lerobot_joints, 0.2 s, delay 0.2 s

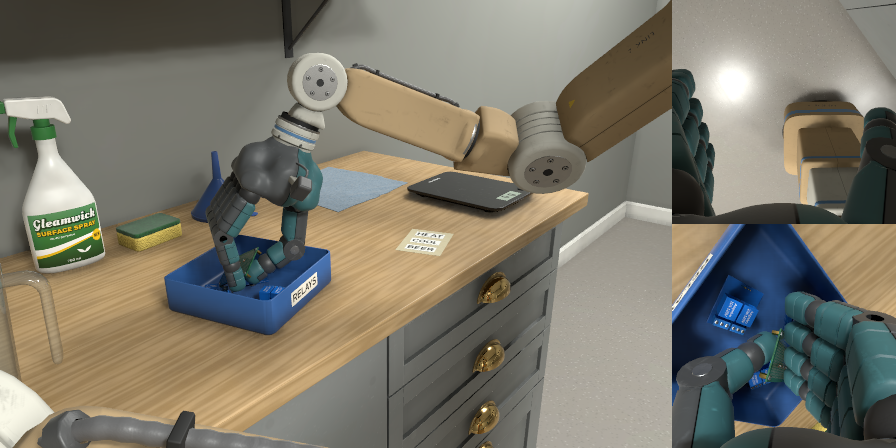R joints 29 32 85 38 -87 -8, 651 -365 51, 42 12 -90, 87 24 44, 4, tips 0 -18 180, 43 11 183, 14 11 183, -14 11 183, -43 11 183. L joints 49 12 54 14 -100 97, 654 241 -12, 0 0 -100, 0 -100 0, 156, tips 0 97 180, 43 -93 183, 14 -93 183, -14 -93 183, -43 -93 183. Torso joints 590. Camera 533 357 382, -2 -93 -36, -100 3 -3
{"right_j1.pos": 28.8, "right_j2.pos": 32.4, "right_j3.pos": 85.4, "right_j4.pos": 37.6, "right_j5.pos": -87.4, "right_j6.pos": -8.4, "right_grip.pos": 2, "right_thumb_x.pos": 0.0, "right_thumb_y.pos": -18.2, "right_thumb_z.pos": 180.2, "right_index_x.pos": 42.7, "right_index_y.pos": 11.2, "right_index_z.pos": 183.2, "right_middle_x.pos": 14.2, "right_middle_y.pos": 11.2, "right_middle_z.pos": 183.2, "right_ring_x.pos": -14.2, "right_ring_y.pos": 11.2, "right_ring_z.pos": 183.2, "right_little_x.pos": -42.7, "right_little_y.pos": 11.2, "right_little_z.pos": 183.2, "left_j1.pos": 48.6, "left_j2.pos": 12.1, "left_j3.pos": 53.6, "left_j4.pos": 13.9, "left_j5.pos": -100.2, "left_j6.pos": 96.6, "left_grip.pos": 100, "left_thumb_x.pos": 0.0, "left_thumb_y.pos": 96.6, "left_thumb_z.pos": 180.2, "left_index_x.pos": 42.7, "left_index_y.pos": -93.4, "left_index_z.pos": 183.4, "left_middle_x.pos": 14.2, "left_middle_y.pos": -93.4, "left_middle_z.pos": 183.4, "left_ring_x.pos": -14.2, "left_ring_y.pos": -93.4, "left_ring_z.pos": 183.4, "left_little_x.pos": -42.7, "left_little_y.pos": -93.4, "left_little_z.pos": 183.4, "t1.pos": 590.2}

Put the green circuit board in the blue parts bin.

{"right_j1.pos": 27.0, "right_j2.pos": 33.8, "right_j3.pos": 88.3, "right_j4.pos": 39.2, "right_j5.pos": -88.2, "right_j6.pos": -7.3, "right_grip.pos": 22, "right_thumb_x.pos": 0.0, "right_thumb_y.pos": -33.7, "right_thumb_z.pos": 180.2, "right_index_x.pos": 42.7, "right_index_y.pos": 26.9, "right_index_z.pos": 183.2, "right_middle_x.pos": 14.2, "right_middle_y.pos": 26.9, "right_middle_z.pos": 183.2, "right_ring_x.pos": -14.2, "right_ring_y.pos": 26.9, "right_ring_z.pos": 183.2, "right_little_x.pos": -42.7, "right_little_y.pos": 26.9, "right_little_z.pos": 183.2, "left_j1.pos": 48.5, "left_j2.pos": 12.1, "left_j3.pos": 53.8, "left_j4.pos": 13.9, "left_j5.pos": -100.3, "left_j6.pos": 96.7, "left_grip.pos": 100, "left_thumb_x.pos": 0.0, "left_thumb_y.pos": 96.6, "left_thumb_z.pos": 180.2, "left_index_x.pos": 42.7, "left_index_y.pos": -93.4, "left_index_z.pos": 183.4, "left_middle_x.pos": 14.2, "left_middle_y.pos": -93.4, "left_middle_z.pos": 183.4, "left_ring_x.pos": -14.2, "left_ring_y.pos": -93.4, "left_ring_z.pos": 183.4, "left_little_x.pos": -42.7, "left_little_y.pos": -93.4, "left_little_z.pos": 183.4, "t1.pos": 590.3}
